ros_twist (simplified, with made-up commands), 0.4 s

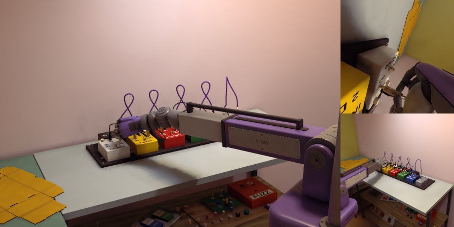R 912 30 100, 91 -22 -36, 22 97 -4, 0, tips 16 38 104, 19 57 104, 7 32 70, -8 29 64, -17 31 57. Base. Camera -370 1192 797, 61 -71 -34, -76 -65 -2

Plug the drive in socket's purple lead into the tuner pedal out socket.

twist: {linear: {x: 0.004, y: -0.001, z: -0.027}, angular: {x: 0.00, y: 0.00, z: 0.00}}
gripper: {position: 0.001}
thumb: {thumb_x: 0.000, thumb_y: 0.000, thumb_z: 0.004}
index: {index_x: 0.002, index_y: -0.004, index_z: -0.007}
middle: {middle_x: 0.000, middle_y: 0.000, middle_z: 0.000}
ring: {ring_x: 0.000, ring_y: 0.000, ring_z: 0.000}
little: {little_x: 0.000, little_y: 0.000, little_z: 0.000}
cmd_vel: {linear: {x: 0.000, y: 0.000}, angular: {z: 0.000}}
